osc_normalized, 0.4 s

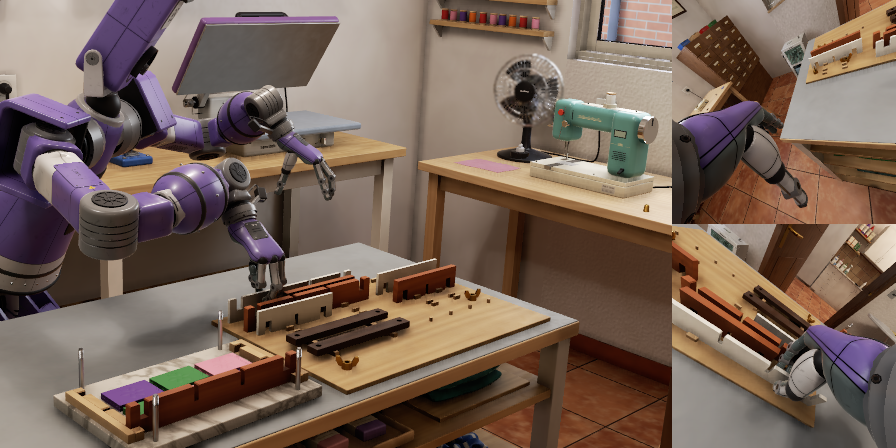R 506 -187 46, 0 0 -100, 81 -58 0, 14, tips 15 32 124, 24 61 125, 6 61 125, -10 40 66. L 455 302 121, 0 0 -100, -100 0 0, 96, tips 15 12 123, 21 -106 124, 4 -106 125, -13 -107 122. Base. Camera 953 -1802 654, -19 94 -27, 98 21 4

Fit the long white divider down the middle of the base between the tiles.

[0.000, 0.000, 0.000, 0.000, 0.000, 0.000, 0.99, 0.001, 0.030, 0.000, 0.000, -0.036, 0.001, 0.000, -0.029, 0.000, 0.000, 0.000, 0.000, 0.000, 0.000, 0.000, 0.000, 0.000, 0.000, -1.00, 0.000, 0.000, 0.000, 0.000, 0.000, 0.000, 0.000, 0.000, 0.000, 0.000, 0.000, 0.000, 0.000, 0.000, 0.000]
